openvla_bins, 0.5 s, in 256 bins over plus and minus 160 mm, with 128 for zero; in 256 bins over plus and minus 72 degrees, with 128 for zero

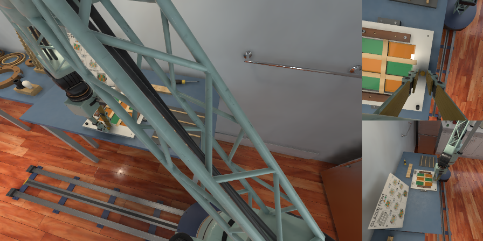R -401 29 793, 0 57 82, -24 80 -55, 27. Base. Camera 1581, 0 -57 -82

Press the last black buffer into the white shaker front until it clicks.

148 68 134 128 109 100 39 128 128 128
